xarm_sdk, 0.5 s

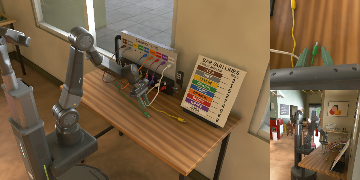R 465 -229 78, 6 -49 -87, -99 -14 1, 33. Base. Camera -513 -1095 1061, 59 58 -56, 70 -72 0
arm.set_servo_cartesian([465.5, -228.8, 77.9, 179.4, -29.8, -81.9])
arm.set_gripper_position(258)
base.move(0.0, 0.0, 0.0)

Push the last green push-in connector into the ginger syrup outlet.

arm.set_servo_cartesian([467.6, -232.6, 30.4, 180.2, -29.9, -81.7])
